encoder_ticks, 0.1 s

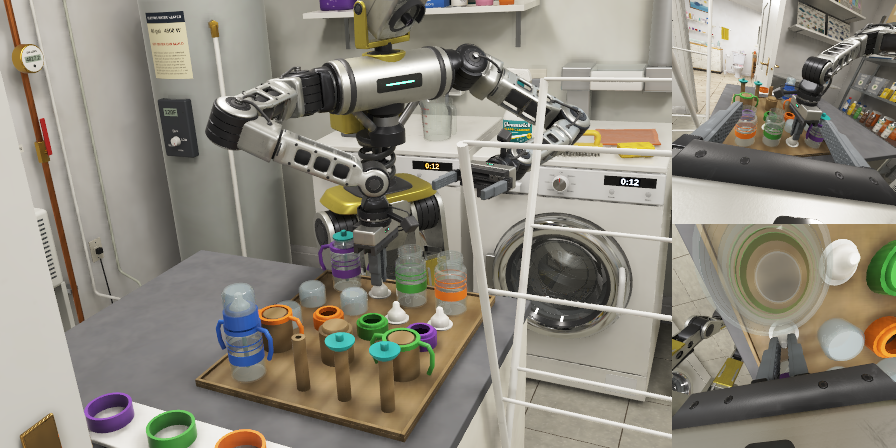R joints 94 51 -120 116 -101 65 30, 372 -214 45, 0 0 -100, 60 -80 1, 12. L joints 37 50 -70 123 -3 3 -127, 377 -17 195, 35 -94 0, -94 -35 0, 110. Torso joints 474. Base. Camera 1519 -789 655, -86 37 -36, 42 91 -8
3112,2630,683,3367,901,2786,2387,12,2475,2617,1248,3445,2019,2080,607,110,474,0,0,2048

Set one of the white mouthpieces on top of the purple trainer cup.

3120,2633,687,3372,908,2793,2386,0,2474,2617,1248,3445,2019,2080,607,110,474,0,0,2048
